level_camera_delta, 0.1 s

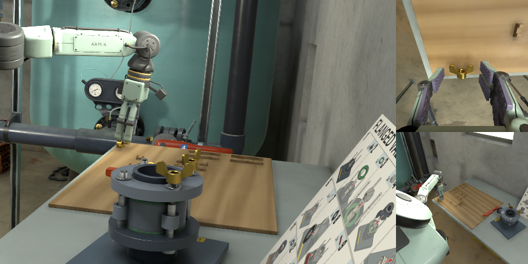R -168 318 1464, -13 99 2, -18 0 -98, 65. Base. Camera 376, 2 20 98, 100 -8 0

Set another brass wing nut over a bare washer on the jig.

R501508500500500500500 B500500500
